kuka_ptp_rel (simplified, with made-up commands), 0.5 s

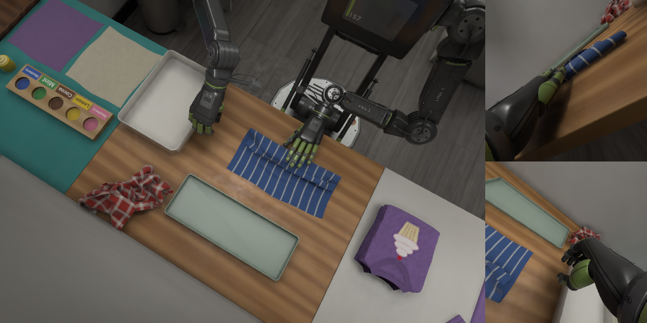R joints 84 55 -81 101 -119 68 -129, 561 -253 956, -1 4 -100, 100 -1 -1, 25, tips 15 27 124, 21 67 125, 4 67 125, -12 67 122, -27 69 109. L joints 34 19 -85 108 -30 -88 87, 429 -5 766, 47 1 -88, -88 -1 -47, 30, tips 55 -104 75, 26 -144 96, 4 -154 101, -17 -145 97, -40 -123 85. Torso joints 393. Base. Camera 849 -14 1820, -26 -12 -96, -50 86 3

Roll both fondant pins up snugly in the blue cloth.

R: PTP_REL {A1 0.02, A2 -0.06, A3 0.01, A4 0.01, A5 -0.03, A6 0.05, A7 0.06}
R: GRIP(24.7)
L: PTP_REL {A1 6.11, A2 -1.72, A3 3.51, A4 -10.48, A5 6.15, A6 9.13, A7 0.12}
L: GRIP(29.9)
L: SET_thumb({thumb_x 1.0, thumb_y -0.2, thumb_z -0.4})
L: SET_index({index_x 0.9, index_y 0.4, index_z 0.3})
